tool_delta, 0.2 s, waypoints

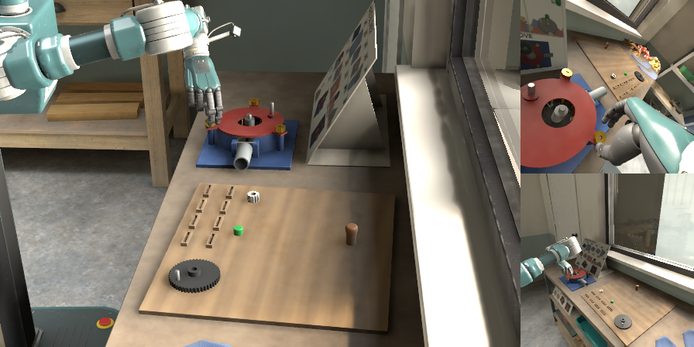R -139 818 1813, -1 100 1, 28 1 -96, 34, tips 15 22 124, 24 71 125, 6 72 125, -10 40 66, -22 39 60. Base. Camera 906, -1 47 88, 100 3 0

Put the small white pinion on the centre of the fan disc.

R503530490500500486499t500500500i500500500m500500500r500500500l500500500 B500500500
